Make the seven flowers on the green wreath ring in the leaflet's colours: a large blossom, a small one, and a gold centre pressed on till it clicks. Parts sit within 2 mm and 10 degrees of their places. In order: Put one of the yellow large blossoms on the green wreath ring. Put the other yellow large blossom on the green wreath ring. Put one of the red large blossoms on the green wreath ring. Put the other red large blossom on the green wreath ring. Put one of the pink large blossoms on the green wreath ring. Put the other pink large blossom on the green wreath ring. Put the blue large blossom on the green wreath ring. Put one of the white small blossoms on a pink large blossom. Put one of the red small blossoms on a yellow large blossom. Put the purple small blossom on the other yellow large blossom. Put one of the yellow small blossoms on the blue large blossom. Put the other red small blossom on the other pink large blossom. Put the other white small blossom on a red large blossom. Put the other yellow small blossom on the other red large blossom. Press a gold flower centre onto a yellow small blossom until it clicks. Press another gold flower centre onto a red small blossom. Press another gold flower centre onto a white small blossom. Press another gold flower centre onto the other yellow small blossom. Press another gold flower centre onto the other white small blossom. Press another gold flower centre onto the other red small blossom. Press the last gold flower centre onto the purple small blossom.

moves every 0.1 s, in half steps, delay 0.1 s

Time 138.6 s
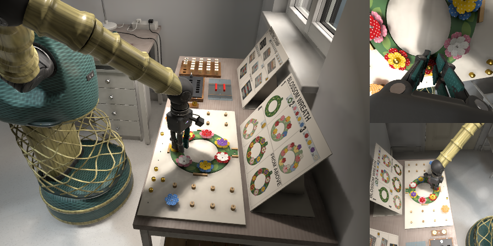C538 R496663429500600501442501419019e411529393

R483466475500486500500e460496473
R468470456500478500500e443504457
R455482434500472500500e428514443
R448494424498470501500e425522438
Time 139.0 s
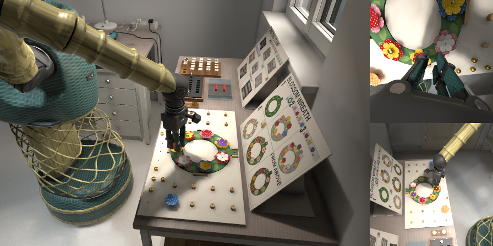C538 R491657423501600501452501412019e403529387

R452500429498472501500
R460508442498472501500
R468514456498472501500
R479516470498472501500e474526469
